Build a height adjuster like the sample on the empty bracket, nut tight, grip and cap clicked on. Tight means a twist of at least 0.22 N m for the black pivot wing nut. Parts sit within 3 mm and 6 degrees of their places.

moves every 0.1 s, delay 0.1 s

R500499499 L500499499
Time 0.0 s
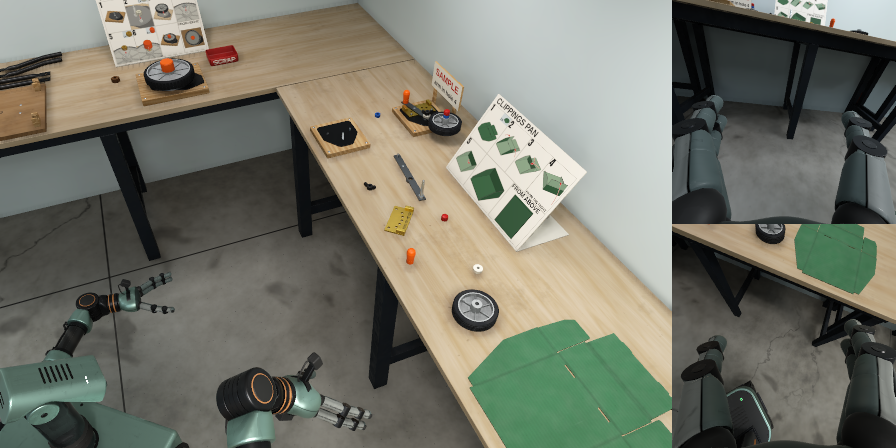C545 R501733367559573535567481428126t500425646i512574647m488574647e478716272 L367836506596507528529490405126t500575645i512426647m488426647e304821411

L500498499
R499496499e500497500 L500496499e500497500
R499493499e500493500 L499492500e500493501
R499489499e501490500 L499489500e501489501
R500487499e501487500 L500486499e500487500
R500484499e501484500 L500483499e500484500
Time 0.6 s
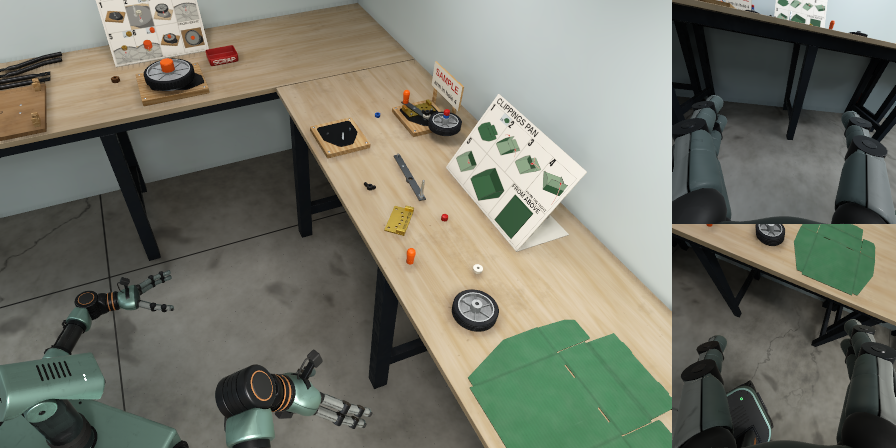C545 R500730367559573535567481428126t500425646i512574647m488574647e478712272 L367832506596507528529490405126t500575645i512426647m488426647e304817411

R500480499e500481500 L500480499e500481500
R499477499e497478500 L500477499e500479500
R499475499e494476499 L500475499e499479500
R500473499e492474499 L499473500e499478500
R500477499e497478500 L499478500e500480500
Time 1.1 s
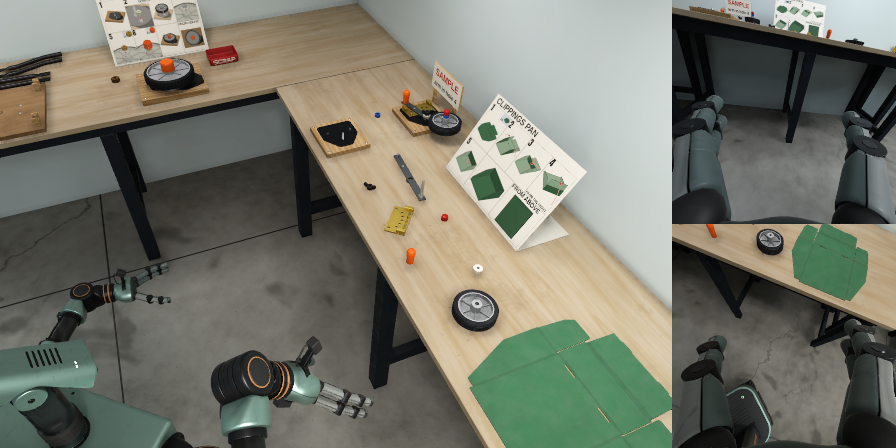C545 R501718367559573535567481428126t500425646i512574647m488574647e475699272 L367820506596507528529490405126t500575645i512426647m488426647e304806411

R500480499e501481500 L500480499e500480500
R500480499e500480500 L500479499e500480500
R500478499e499479500 L500477499e500479500
R499478498e499479500 L500477499e500479500
R499480498e501481500 L500480499e501480500
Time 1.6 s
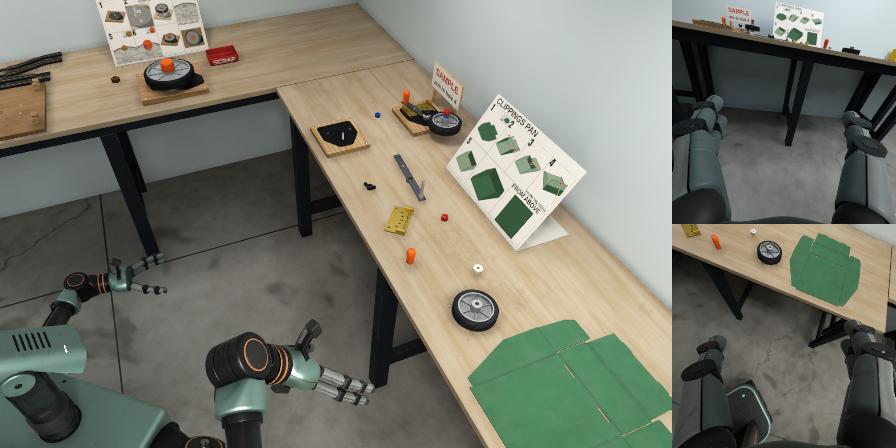C545 R501706367558573535567481428126t500425646i512574647m488574647e475688272 L367809506596507528529490405126t500575645i512426647m488426647e304795411

R499482499e502482500 L500481499e501480500
R500480499e501480500 L500479499e500480500
R500477499e498478500 L500477499e500479500
R499478499e499479500 L499478499e500479500
R499479499e502480500 L499479499e500479501
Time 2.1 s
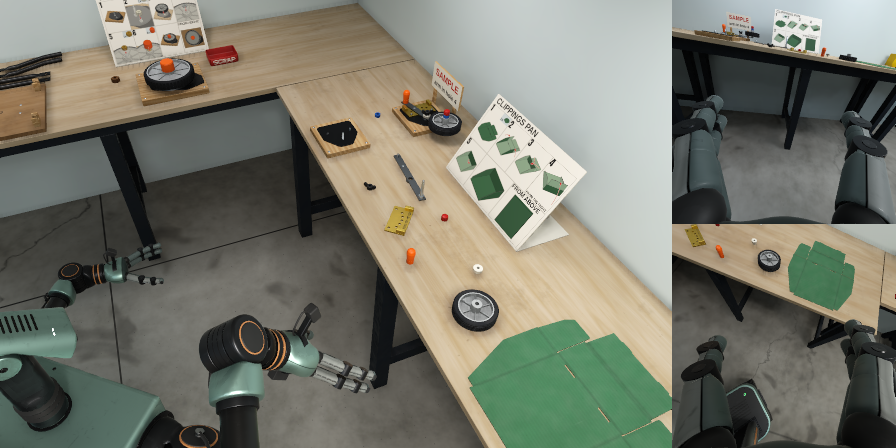C545 R501695367559573535567481428126t500425646i512574647m488574647e475677272 L367798506596507528529490405126t500575645i512426647m488426647e304783411

R500478499e501479500 L500478500e500479501
R500479499e500480500 L500478500e500480500
R500480498e501480500 L500479499e500480500
R499480498e501481500 L499479499e500480500
R499480499e500480500 L500480499e500480500
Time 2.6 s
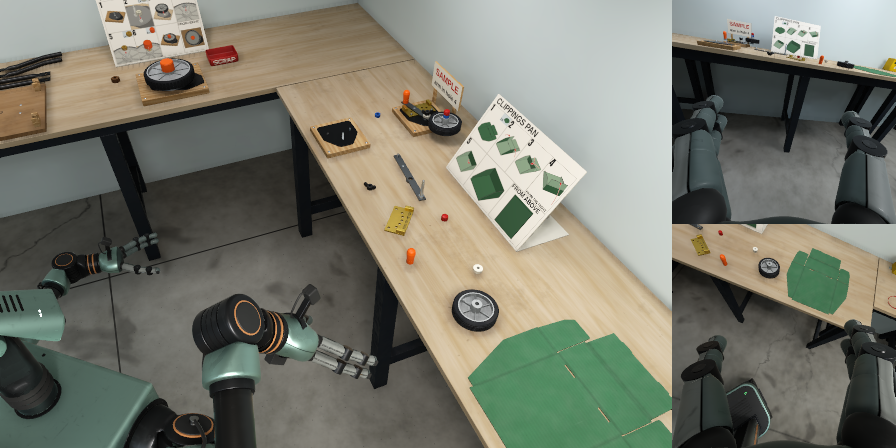C545 R501684367559573535567481428126t500425646i512574647m488574647e475666272 L367786506596507528529490405126t500575645i512426647m488426647e304772411

R500479499e501480500 L500479499e500480500
R500479499e501480500 L500479499e500480500
R500478499e499479500 L499478499e500480500
R499479498e499479500 L500478499e500479500
R499479498e499480500 L500478499e500480500
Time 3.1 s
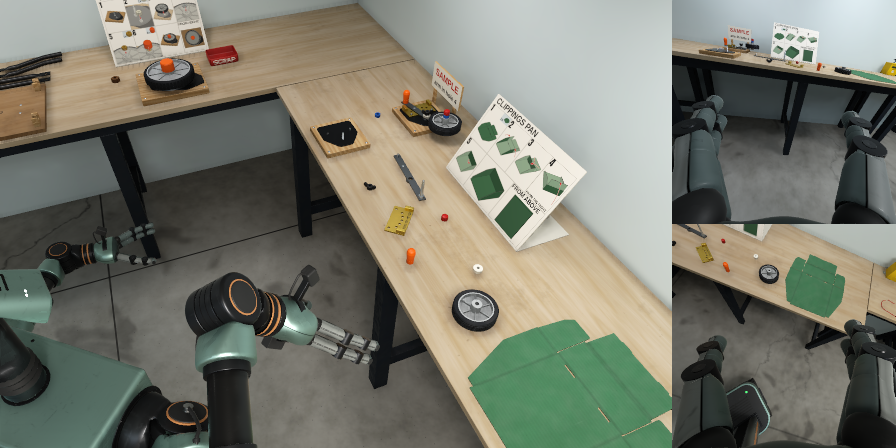C545 R501674367558573535567481428126t500425646i512574647m488574647e475657272 L367776506596507528529489405126t500575645i512426647m488426647e304763411

R500479499e500479500 L500479499e500480500
R500480499e501480500 L499480499e500480500
R499480499e500480500 L500479499e500480500
R499478499e500479500 L500477499e500479500
R500478498e501479500 L499478499e500478500
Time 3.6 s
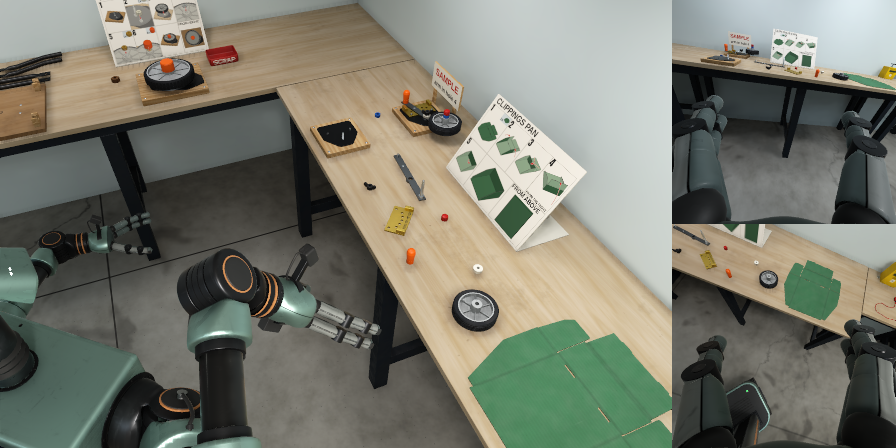C545 R501662367558573535567481428126t500425646i512574647m488574647e475643272 L367764506596507528529489405126t500575645i512426647m488426647e304750411

R500479498e502480500 L499479499e500479500
R500480499e501481500 L500480499e501480500
R500479499e499480500 L500479499e500480500
R499478499e499479500 L500478499e500480500
R499480498e501480500 L499479499e500479500
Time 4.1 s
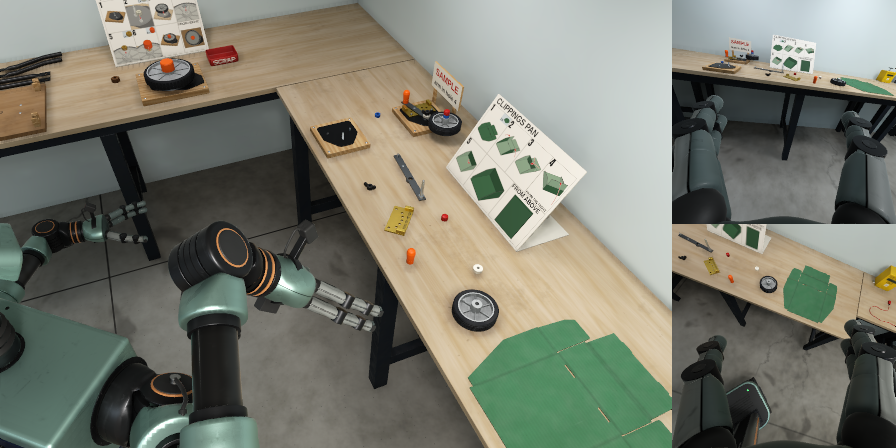C545 R501650367558573535567481428126t500425646i512574647m488574647e475632272 L367753506596507528529490405126t500575645i512426647m488426647e304739411

R499479498e501480500 L500479499e500479500
R500479498e501480500 L500479499e500480500
R500479499e500480500 L500478499e500480500
R500480499e501480500 L500479499e500480500
R499482499e505483501 L499482499e501480500
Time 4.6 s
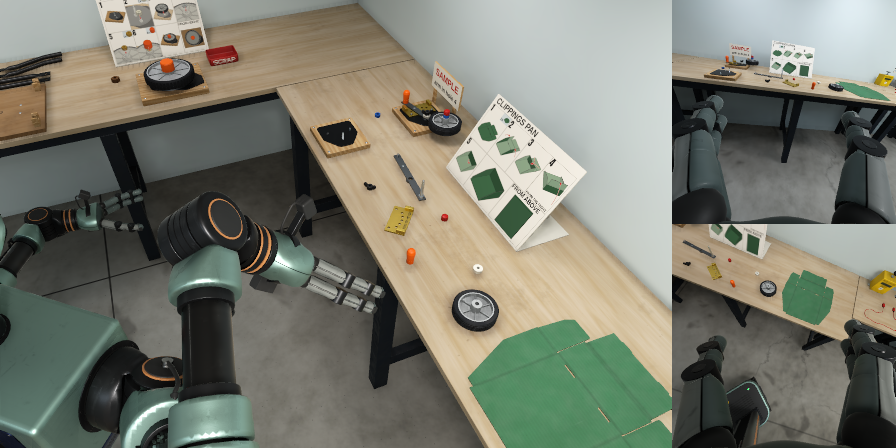C545 R501639367558573535567481428126t500425646i512574647m488574647e476621272 L367742506596507528529489405126t500575645i512426647m488426647e304727411

R499486498e510487501 L499486499e502481501
R500489498e507490501 L500489499e502486501
R500493498e501493500 L501492499e500493500
R500496499e498496500 L500495499e500497500
Re499498500
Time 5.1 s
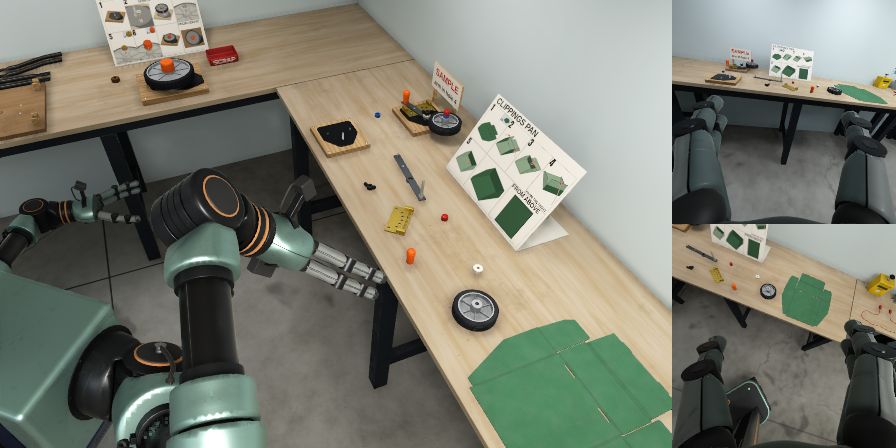C545 R501634367558573535567481428126t500425646i512574647m488574647e478617272 L367736506596507528529490405126t500575645i512426647m488426647e304721411

R499498498
hold
hold
hold
R499496499e499496500 L500496499
R499490499e499490500 L500489499e500491500
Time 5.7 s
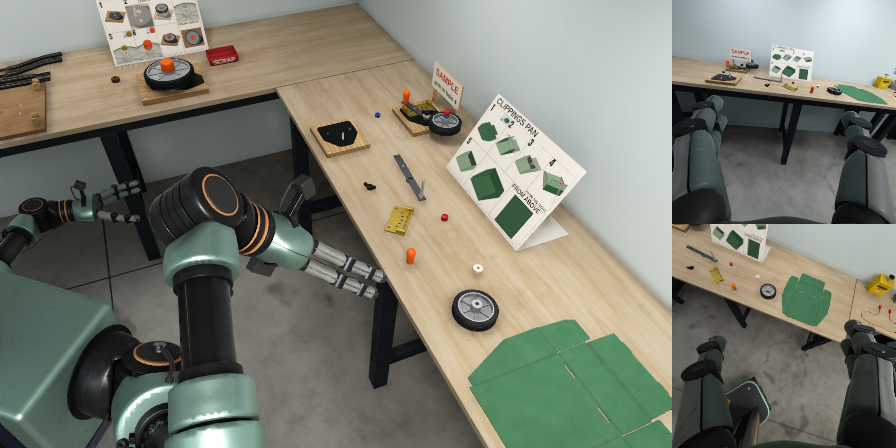C545 R501633367558573535567481428126t500425646i512574647m488574647e478616272 L367736506596507528529490405126t500575645i512426647m488426647e304721411

R499482499e499483500 L499481499e500484500
R499476498e495476499 L499475498e499479500
R499472498e491472499 L499472498e498478500
R500475499e495476500 L499475499e499479500
R500478499e499479500 L500478499e500480501
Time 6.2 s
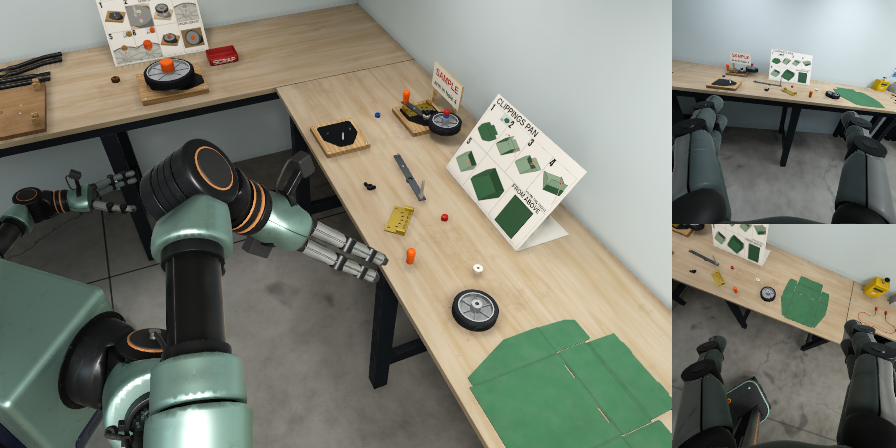C545 R501622367559573535567481428126t500425646i512574647m488574647e475604272 L367724506596507528529490405126t500575645i512426647m488426647e303710411

R500480499e501481500 L500480499e501480500
R500483499e506484501 L500483499e502480501
R500490498e511491501 L500489499e503484501
Re508497501
hold
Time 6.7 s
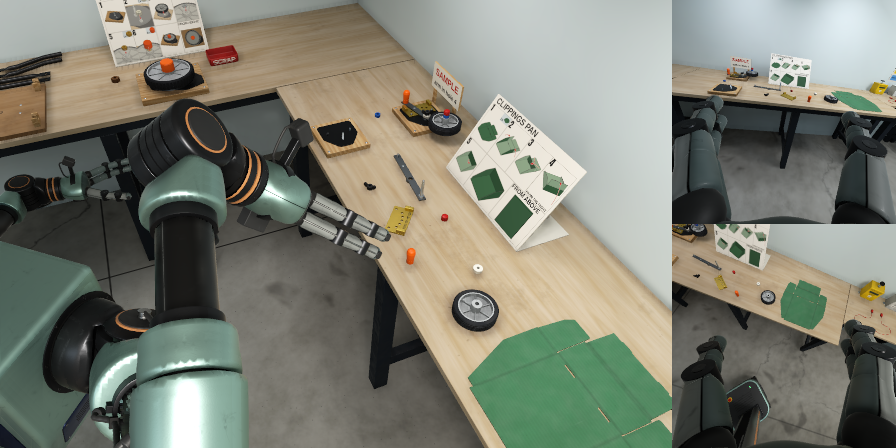C545 R501614367559573535567481428126t500425646i512574647m488574647e479597272 L367717506596507528529490405126t500575645i512426647m488426647e304702411

hold
hold
hold
hold
hold
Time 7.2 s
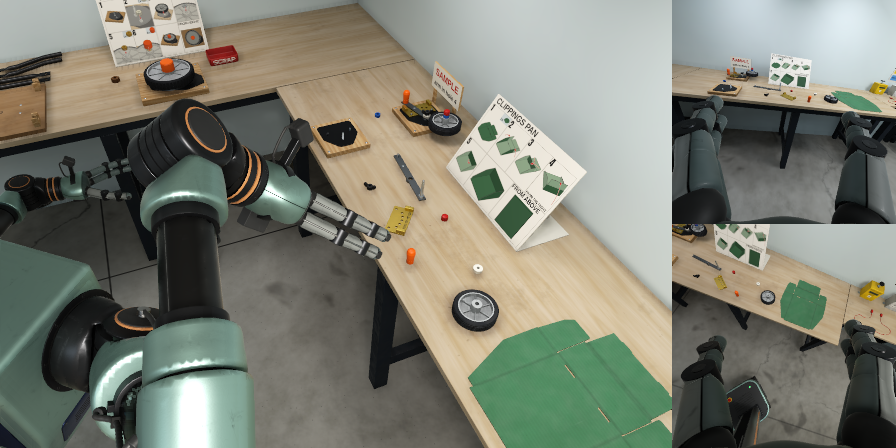C545 R501614367559573535567481428126t500425646i512574647m488574647e478597272 L367717506596507528529490405126t500575645i512426647m488426647e304702411

hold
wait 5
L500500498
L504506493498501503500
L508515487495502506500
L511524479492502510500
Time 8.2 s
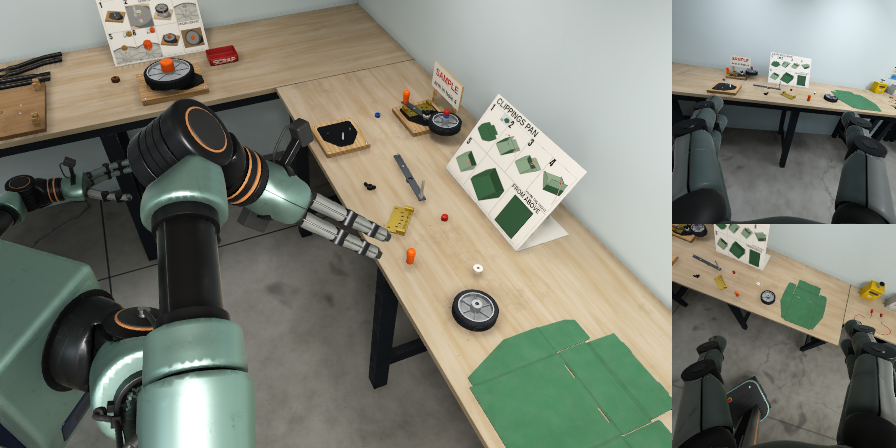C545 R501614367559573535567481428126t500425646i512574647m488574647e478597272 L368718505596509527528489405126t500575645i512426647m488426647e304702410

L513532473490501513500
L513535470489500515500
L510535469489498516500
L507534469490496517500
L504534468490494518500
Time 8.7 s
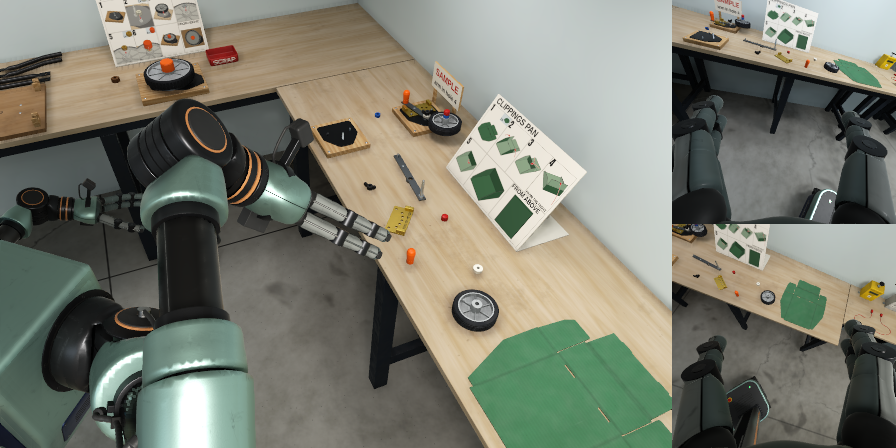C545 R501614367559573535567481428126t500425646i512574647m488574647e478597272 L374738489589540523534478408126t500575645i512426647m488426647e305709397

L500529470492491517500
L495523474494488516500
L492516477496486515500
L489509480498485513500
L486503483500483512500
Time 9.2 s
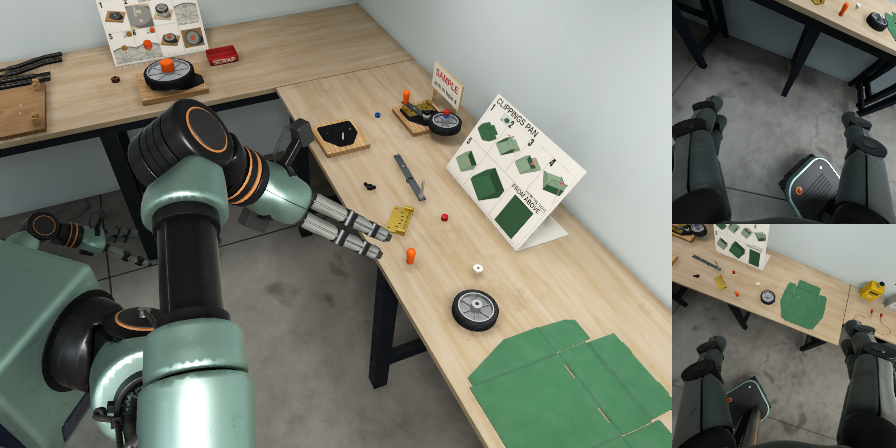C545 R501614367559573535567481428126t500425646i512574647m488574647e478597272 L372752475566567533558482421126t500575645i512426647m488426647e306714379

L483497485502481510500
L480489487504479508500
L478484489506479507500
L481483492506483504500
L486485494505487502500
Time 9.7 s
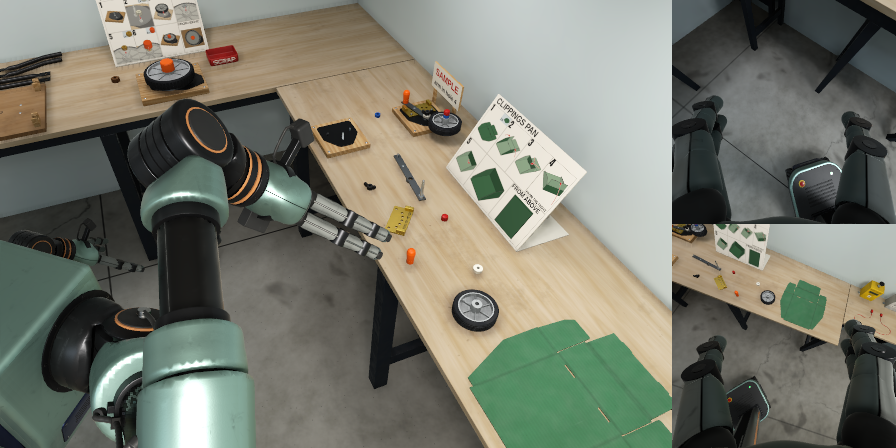C545 R501614367559573535567481428126t500425646i512574647m488574647e478597272 L361747469539572557585497447126t500575645i512426647m488426647e306714362

L492492497503493501500
L497498500501498501500
hold
hold
B501500499
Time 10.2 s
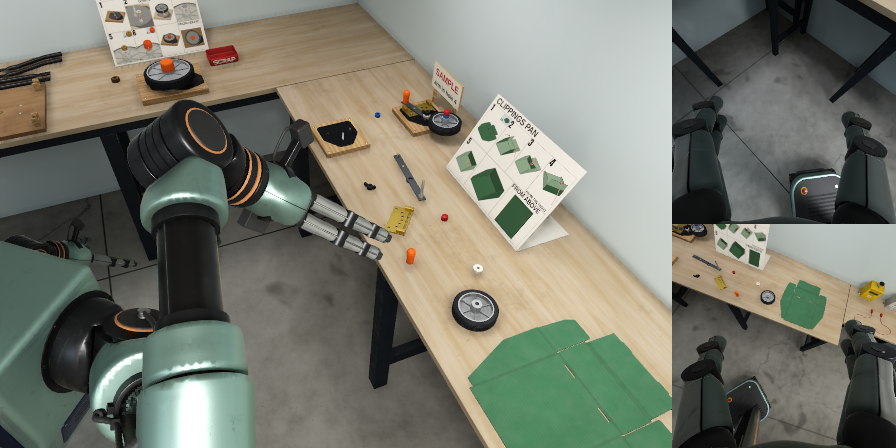C545 R501614367559573535567481428126t500425646i512574647m488574647e478597272 L358744468532571563589500455126t500575645i512426647m488426647e307714360

B507500493
B518499481
B532498468
B543497457
B552496447
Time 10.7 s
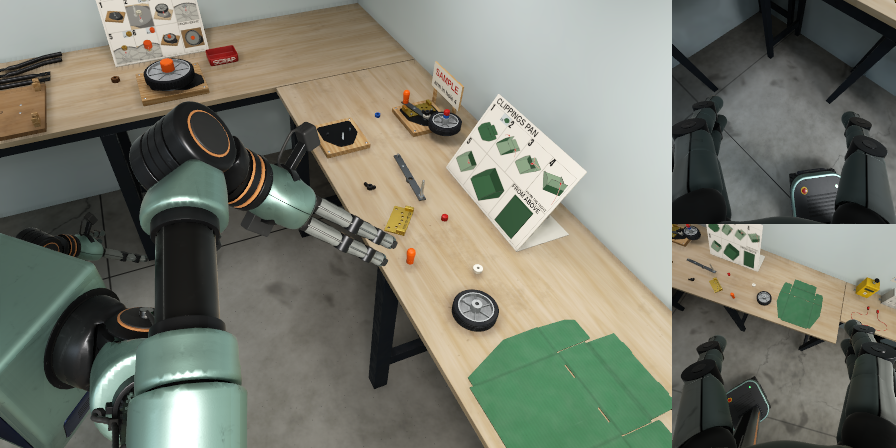C545 R505613365561573531561481423126t500425646i512574647m488574647e477597275 L371744477537570561586500448126t500575645i512426647m488426647e315714378

B559495441
B562495437
B562495436
B558495440
L499498497 B553495446
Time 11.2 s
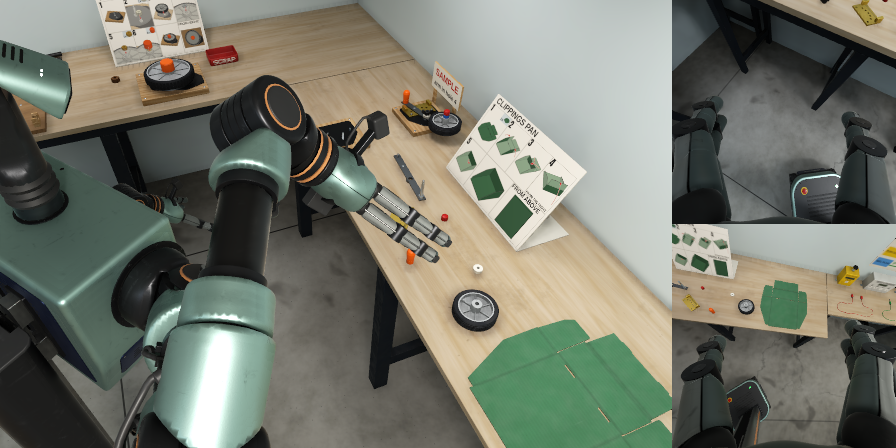C545 R523614368566573517544481413126t500425646i512574647m488574647e476597282 L414745504548571552573500432126t500575645i512426647m488426647e335714413

B545496453
B534497465
B520499479
B509500490
B507503491
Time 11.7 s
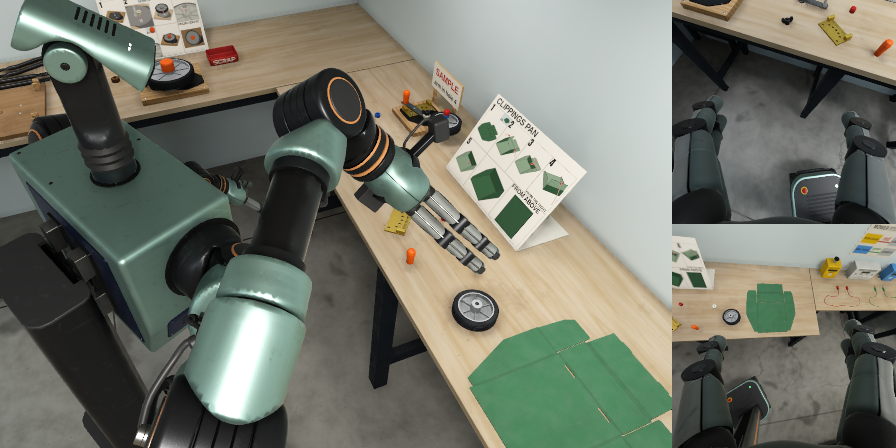C545 R538615365567574507530481407126t500425646i512574647m488574647e476598287 L451745517555571543562500421126t500575645i512426647m488426647e358714439

B516507482
B529512468
B541515455
B550518446
B557520439
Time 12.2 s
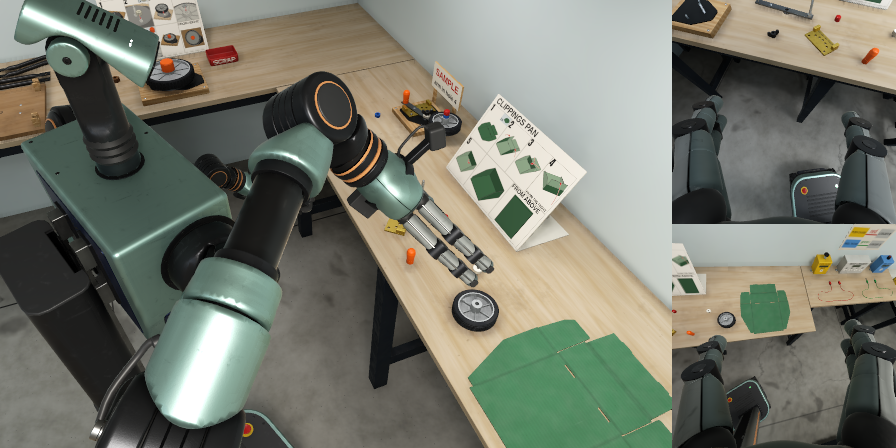C545 R538614362568573500519481404126t500425646i512574647m488574647e470596297 L469744524560570538552500415126t500575645i512426647m488426647e374714463

B560521435
B559521435
B555519439
B549517445
B540514455
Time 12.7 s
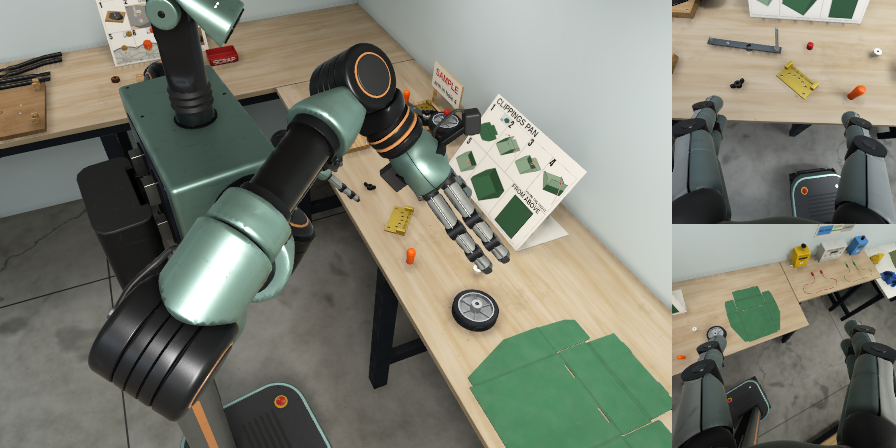C545 R545614365566573484498481402126t500425646i512574647m488574647e464597312 L513745537567571523533500406126t500575645i512426647m488426647e401714494

B530511466
B519508478
hold
hold
hold
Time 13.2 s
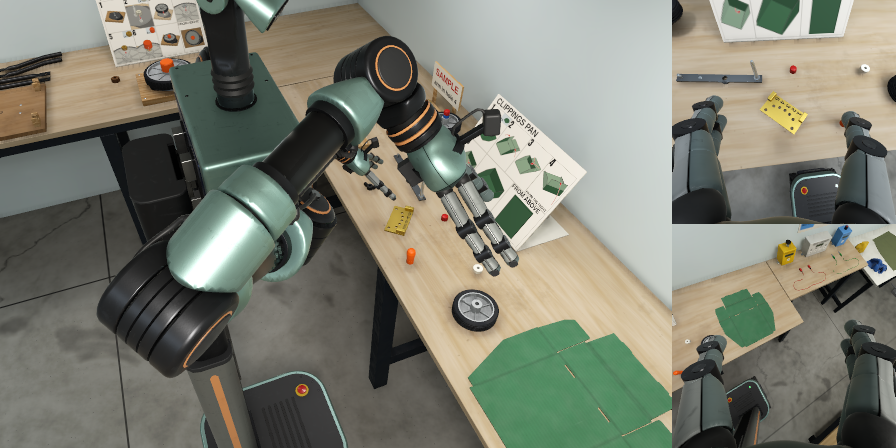C545 R549614365564573477487481403126t500425646i512574647m488574647e461598320 L536745539569571516522500403126t500575645i512426647m488426647e418714508

hold
hold
hold
hold
hold
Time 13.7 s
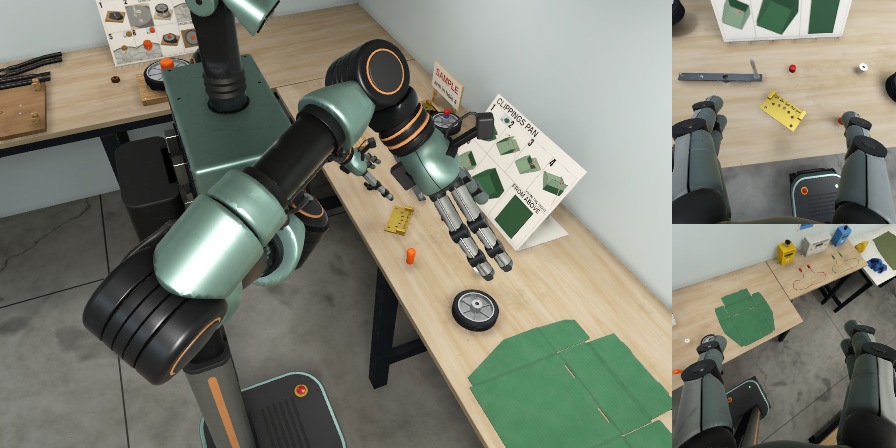C545 R548614363564573477487481403126t500425646i512574647m488574647e461597320 L535744538569571516522500403126t500575645i512426647m488426647e419714508

hold
hold
L503504500501502504500
L509510502502505510500
L515516503503508515500
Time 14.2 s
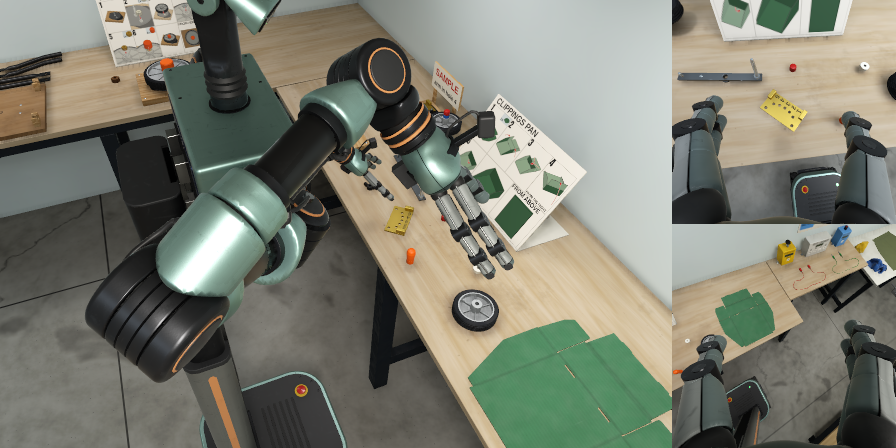C545 R548614363564573477487481403126t500425646i512574647m488574647e461597320 L536746538566574515520502402126t500575645i512426647m488426647e424716507

L519522503504511519500
L522525502504513523500
L523526502503515524500
L523526502501516524500
L521526503500515523500
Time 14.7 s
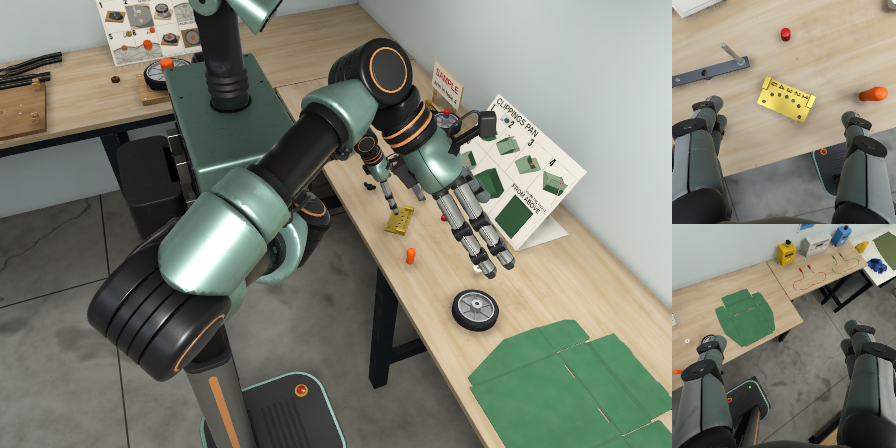C545 R549614364564573477488481403126t500425646i512574647m488574647e461597321 L547760539536593508493511401126t500575645i512426647m488426647e455716507

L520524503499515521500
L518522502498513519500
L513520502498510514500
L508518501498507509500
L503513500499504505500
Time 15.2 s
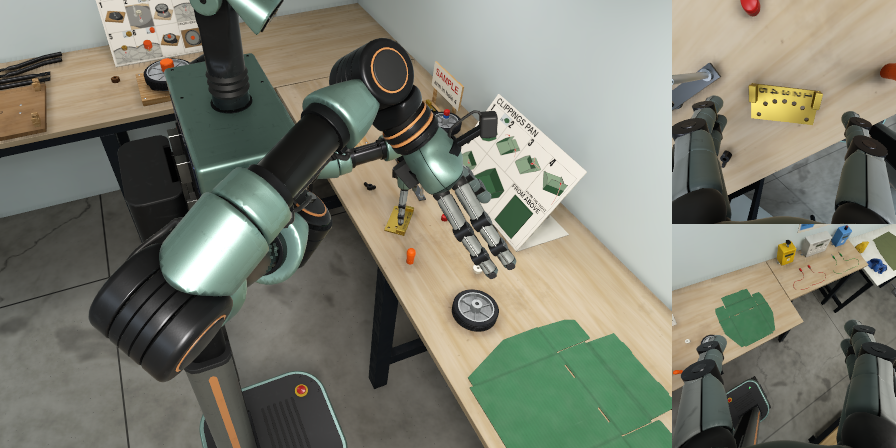C545 R549614364564573477488481403126t500425646i512574647m488574647e461597320 L556773540503600501467502406126t500575645i512426647m488426647e481706512

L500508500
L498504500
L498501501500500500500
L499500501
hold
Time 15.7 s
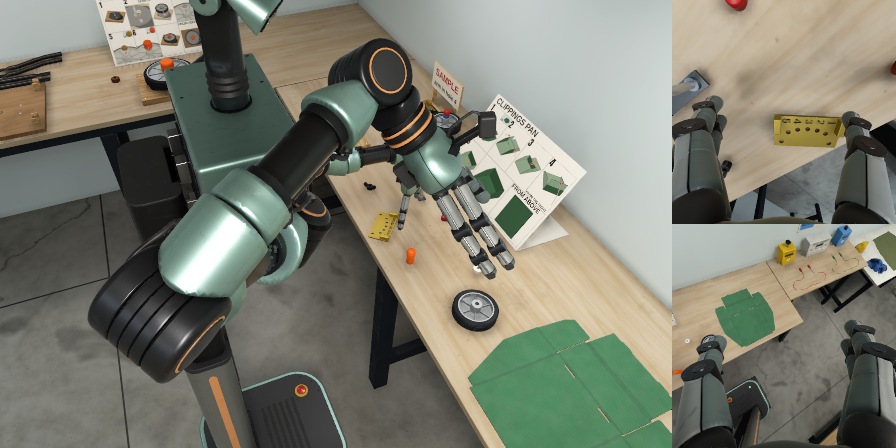C545 R548614364564573477488481403126t500425646i512574647m488574647e461597320 L556776540500600500465500406126t500575645i512426647m488426647e483704512

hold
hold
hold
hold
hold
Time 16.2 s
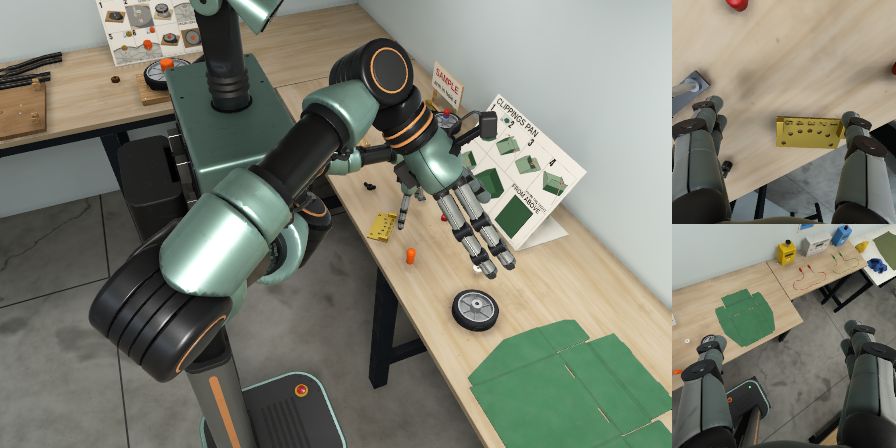C545 R548614364564573477487481403126t500425646i512574647m488574647e461597320 L557776540500600500465500406126t500575645i512426647m488426647e483704512

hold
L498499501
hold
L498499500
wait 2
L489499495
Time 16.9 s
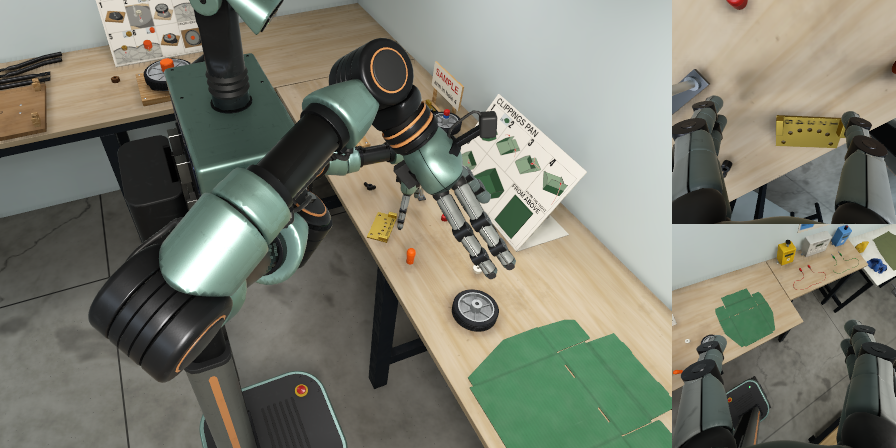C545 R548614364564573477488481403126t500425646i512574647m488574647e461597320 L556776540500600500465500406126t500575645i512426647m488426647e483704512

L479499490
L472500485
L471502485
L476510488
L486517493t500496500i500504500m500504500
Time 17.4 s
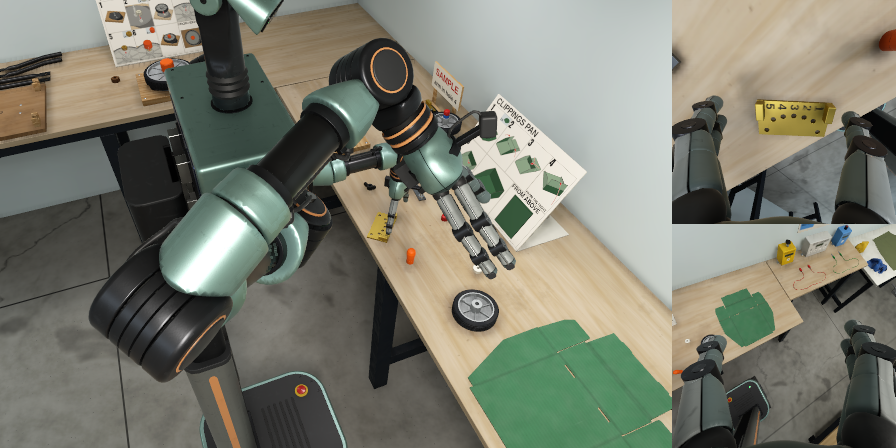C545 R548614364564573477487481403126t500425646i512574647m488574647e461597320 L546777535500600500465500406126t500575645i512426647m488426647e471711507

L494520496t500495500i500505500m500505500
L498519499t500495500i500505500m500505500
L499513500t500496500i500504500m500504500
L499507501t500496500i500504500m500504500
Li500504500m500504500
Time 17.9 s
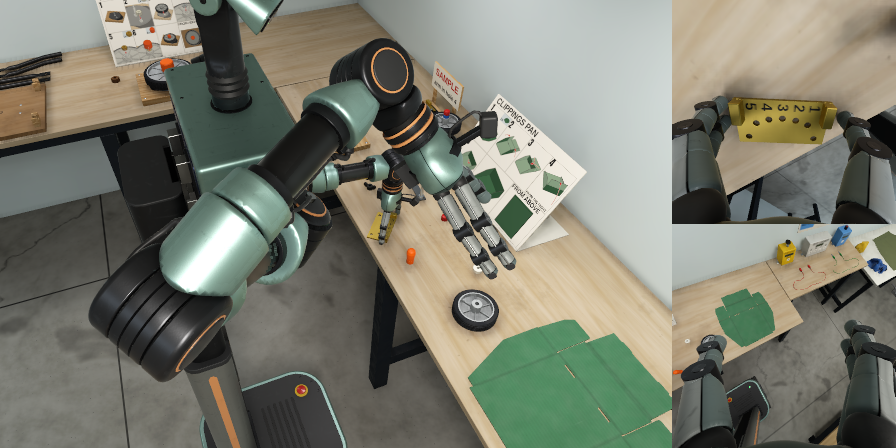C545 R549614364564573477488481403126t500425646i512574647m488574647e461597321 L542787533500600500465500406118t500568646i512433647m488433647e469712505

Lt500497500i500504500m500504500
Lt500497500i500499500m500499500
Lt500497501i500503501m500503501
Lt500486503i500512502m500512502
Lt500475503i500522503m500521503
L499500500t500471502i500523502m500523502
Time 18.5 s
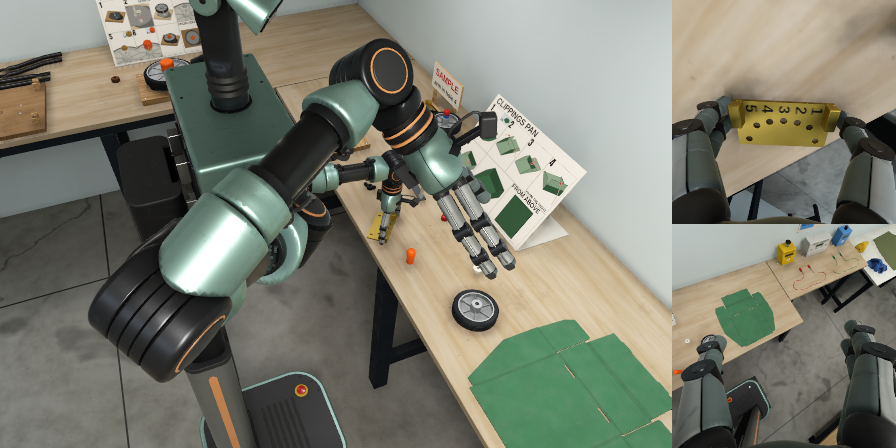C545 R549614364564573477488481403126t500425646i512574647m488574647e461597320 L542787533500600500465500406111t500564646i512437647m488437647e469712505

Lt500470501i500523502m500523502
hold
L499499500i500523502m500523502
L499494500
L499487500
L499480501
L496476502
